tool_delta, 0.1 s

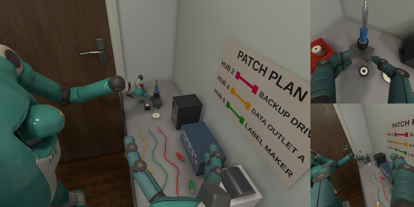R 30 245 183, -4 7 100, 97 25 2, 126, tips 0 -75 146, 12 74 147, -12 74 147. L -40 562 791, 56 65 52, 68 1 -73, 51, tips 0 35 146, 12 -33 147, -12 -33 147. Base. Camera 1411, 0 62 79, 100 0 0

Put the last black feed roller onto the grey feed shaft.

R500500500 L473507501510498490507t500504500i500496500m500496500 B500500500
